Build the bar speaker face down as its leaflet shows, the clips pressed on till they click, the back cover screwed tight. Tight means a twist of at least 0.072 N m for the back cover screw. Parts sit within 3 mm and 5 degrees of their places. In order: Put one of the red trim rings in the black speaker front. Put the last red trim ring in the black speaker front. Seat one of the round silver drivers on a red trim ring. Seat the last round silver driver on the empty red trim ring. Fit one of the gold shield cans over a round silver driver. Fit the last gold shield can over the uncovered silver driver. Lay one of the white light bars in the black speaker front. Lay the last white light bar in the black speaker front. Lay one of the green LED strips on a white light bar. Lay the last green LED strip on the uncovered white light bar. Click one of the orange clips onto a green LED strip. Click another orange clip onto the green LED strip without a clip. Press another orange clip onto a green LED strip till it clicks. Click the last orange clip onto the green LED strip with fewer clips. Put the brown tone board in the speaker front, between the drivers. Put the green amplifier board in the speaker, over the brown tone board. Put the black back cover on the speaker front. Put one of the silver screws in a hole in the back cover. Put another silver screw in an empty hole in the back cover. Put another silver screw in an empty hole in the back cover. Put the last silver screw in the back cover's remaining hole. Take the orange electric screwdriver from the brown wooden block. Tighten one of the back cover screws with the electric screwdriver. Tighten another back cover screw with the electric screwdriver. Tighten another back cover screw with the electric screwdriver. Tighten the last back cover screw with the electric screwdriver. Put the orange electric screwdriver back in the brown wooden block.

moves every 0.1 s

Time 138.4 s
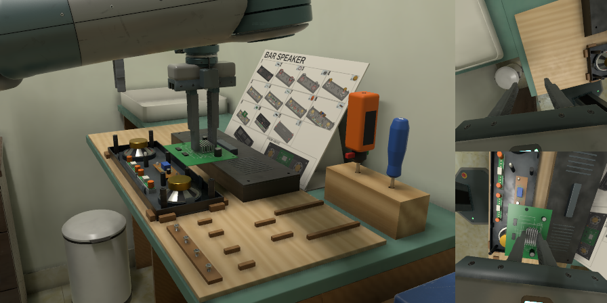C518 R485570466500600500590500543027e509496385 L417559584501600500532500405070e332505586

R440501540
R443505538
R452510531
R466517521
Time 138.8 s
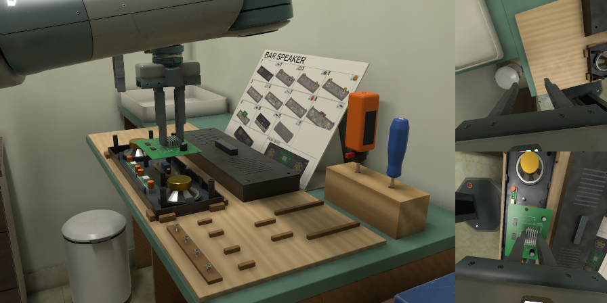C518 R467572479500600500590500543027e506496404 L417559585501600500532500405070e332505586

R481517511e496510521
R491513504e498505510
Re499501504
hold
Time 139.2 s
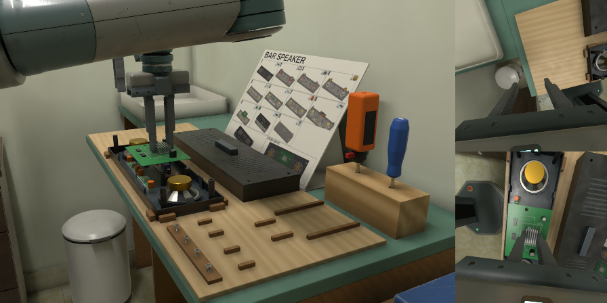C518 R462576482500600500590500543027e505498409 L417559584501600500532500405070e332505586

hold
hold
R500504499
R500509499
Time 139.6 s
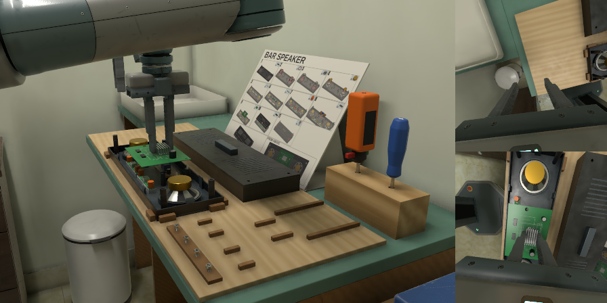C518 R462577482500600500590500543027e505498409 L417559584501600500532500405070e332505586

R500514499
R500515499
R500511499
hold
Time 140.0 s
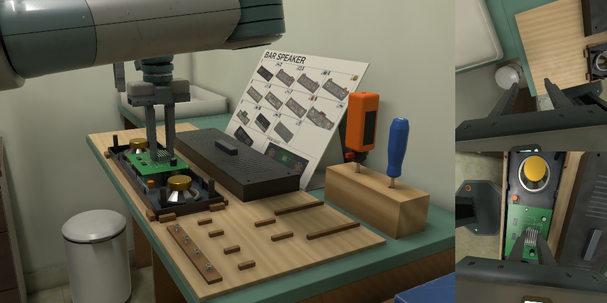C518 R462582482500600500590500543027e505501409 L417559584501600500532500405070e332505586

hold
hold
hold
R499499499500500500510
R499499499500500500505
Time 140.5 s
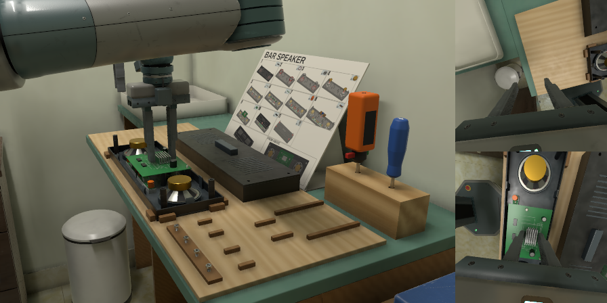C518 R462582482500600500590500543037e505502410 L417559584501600500532500405070e332505586

hold
hold
hold
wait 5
R501500498
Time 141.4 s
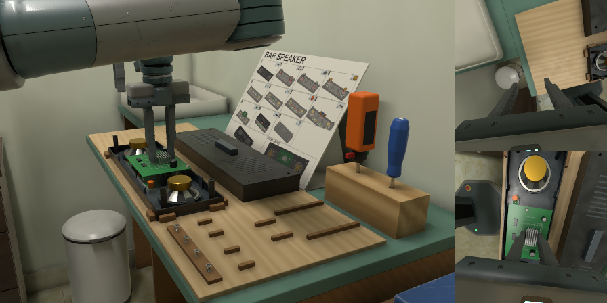C518 R462582482500600500590500543032e505502410 L417559584501600500532500405070e332505586

hold
hold
hold
hold
R503484500
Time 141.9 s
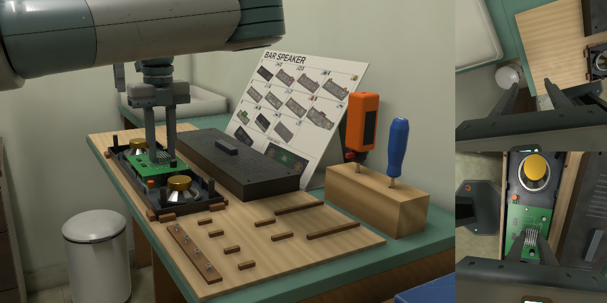C518 R462582482500600500590500543032e505502409 L417559584501600500532500405070e332505586

R509471503
R526470512
R543479520
R557491526
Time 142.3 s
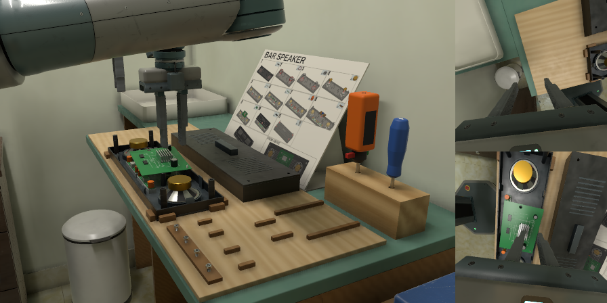C518 R471574486500600500590500543032e505498408 L417559584501600500532500405070e332505586

R563498529500501500503
R563501529
R560501528
R550501523
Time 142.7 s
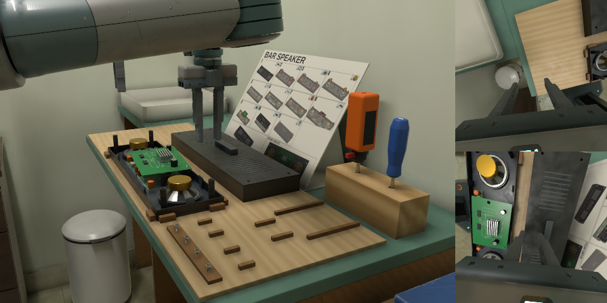C518 R490574495499600499591501542035e505500411 L417559584501600500532500405070e332505586

R539501517
R525500510
hold
hold
